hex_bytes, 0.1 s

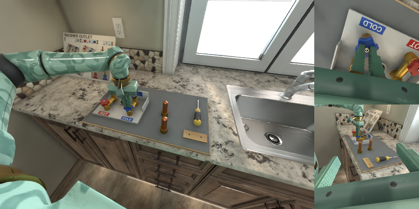R 376 205 63, -77 7 64, 59 -31 75, 110. L -138 381 398, 1 100 0, -100 0 10, 9. Base. Camera 471, 0 69 72, 100 0 0

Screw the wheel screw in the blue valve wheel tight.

80080080080080080000080C7FD8007FE7F37F98DA800800800
